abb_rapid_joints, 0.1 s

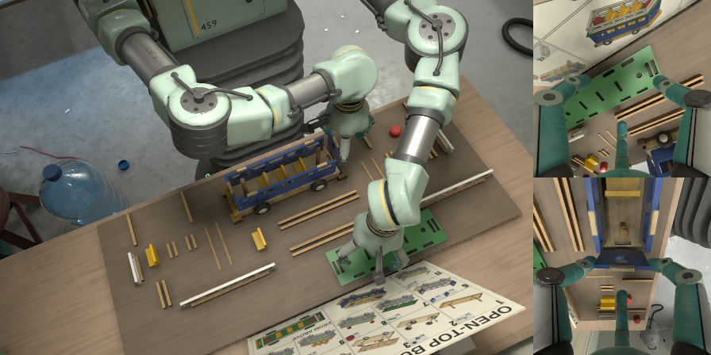R joints 93 -8 -102 93 -114 90 106, 379 149 116, 0 4 -100, -86 51 2, 69, tips 0 -48 146, 38 26 147, -30 17 145. L joints 89 14 -106 62 -107 87 -68, 612 85 78, 0 -4 -100, 0 -100 4, 97, tips 0 57 147, 49 -28 147, -49 -29 147. Torso joints 433. Base. Camera 781 -131 914, -44 9 -89, 38 92 -9
T_ROB_R: MoveAbsJ [93.3,-8.4,-101.7,93.4,-114.4,89.9,105.6], vmax, fine, tool0;
T_ROB_R: g_MoveTo 69.4;
T_ROB_R: Set_thumb [0.0,-47.9,146.4];
T_ROB_R: Set_index [38.2,25.6,146.7];
T_ROB_R: Set_middle [-29.8,16.9,144.9];
T_ROB_L: MoveAbsJ [89.2,13.6,-105.8,62.1,-107.3,87.3,-68.2], vmax, fine, tool0;
T_ROB_L: g_MoveTo 97.5;
T_ROB_L: Set_thumb [0.0,56.6,146.6];
T_ROB_L: Set_index [49.4,-28.1,146.6];
T_ROB_L: Set_middle [-49.1,-28.5,146.7];
Set_torso [432.7];
Set_base [0.0,0.0,0.0];

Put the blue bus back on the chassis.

T_ROB_R: g_MoveTo 54.4;
T_ROB_R: Set_thumb [0.0,-41.0,146.0];
T_ROB_R: Set_index [33.3,15.0,145.3];
T_ROB_R: Set_middle [-32.5,19.1,145.4];
T_ROB_L: g_MoveTo 97.4;
T_ROB_L: Set_thumb [0.0,56.4,146.6];
T_ROB_L: Set_index [49.1,-27.9,146.6];
T_ROB_L: Set_middle [-48.8,-27.9,146.6];
